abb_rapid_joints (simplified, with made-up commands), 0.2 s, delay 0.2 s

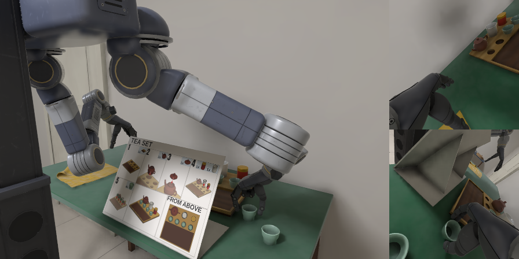R joints 66 64 -100 64 107 -78 -107, 423 -319 37, 0 0 -100, -17 98 0, 56, tips 15 11 125, 24 82 126, 7 83 126, -10 40 66, -22 39 60. L joints -34 20 69 117 9 -98 -45, 422 289 156, 0 0 -100, -98 17 0, 96, tips 15 12 123, 21 -106 124, 4 -106 125, -13 -107 122, -28 -104 102. Torso joints 632. Base. Camera -285 -604 470, 79 56 -22, 58 -81 0
T_ROB_R: MoveAbsJ [65.7,63.6,-100.4,63.6,107.3,-77.7,-106.9], v10, fine, tool0;
T_ROB_R: g_MoveTo 56.2;
T_ROB_R: Set_thumb [15.5,11.4,124.6];
T_ROB_R: Set_index [23.9,82.4,125.5];
T_ROB_R: Set_middle [6.5,82.8,125.5];
T_ROB_R: Set_ring [-9.7,40.2,66.1];
T_ROB_R: Set_little [-21.5,38.7,59.6];
T_ROB_L: MoveAbsJ [-33.6,19.7,69.2,117.0,8.7,-98.4,-45.4], v10, fine, tool0;
T_ROB_L: g_MoveTo 96.0;
T_ROB_L: Set_thumb [15.0,12.0,123.1];
T_ROB_L: Set_index [21.1,-105.7,124.2];
T_ROB_L: Set_middle [4.0,-106.2,125.3];
T_ROB_L: Set_ring [-12.5,-106.9,121.5];
T_ROB_L: Set_little [-28.1,-104.4,102.2];
Set_torso [631.8];
Set_base [0.0,0.0,0.0];

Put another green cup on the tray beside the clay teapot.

T_ROB_R: MoveAbsJ [65.7,63.5,-100.4,63.6,107.1,-77.5,-106.9], v10, fine, tool0;
T_ROB_R: g_MoveTo 32.0;
T_ROB_R: Set_thumb [15.5,24.2,124.7];
T_ROB_R: Set_index [23.9,69.6,125.6];
T_ROB_R: Set_middle [6.5,69.3,125.6];
T_ROB_R: Set_little [-21.0,38.8,59.0];
Set_base [0.0,-0.1,0.0];
